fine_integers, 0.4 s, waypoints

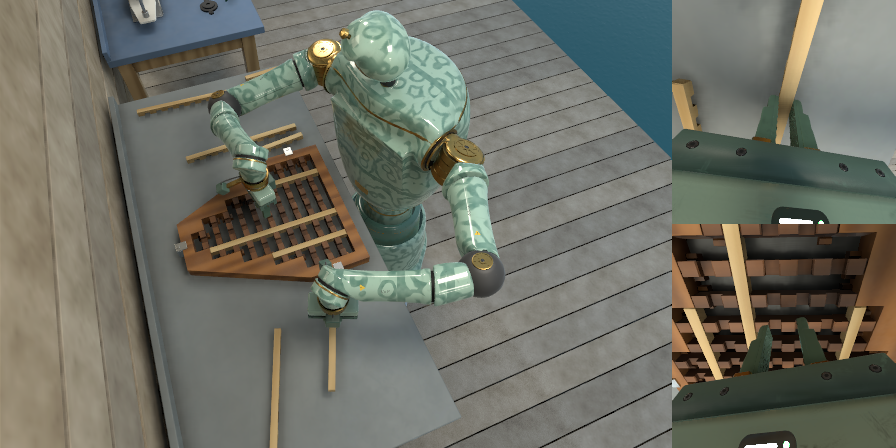R 467 -74 73, 0 1 -100, -13 -99 -1, 32. L 524 284 50, 0 0 -100, -74 67 0, 15. Base. Camera 757 544 1080, -35 -38 -86, -75 66 1
46677,-7433,7322,-31282,2024,-19,3216,52433,28424,5027,-12765,28692,-47,1501,0,0,0

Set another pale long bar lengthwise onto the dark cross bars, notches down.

44120,-16336,7303,-31365,1124,22,3216,51755,26745,8215,-11559,29201,-44,0,-3,-3,2
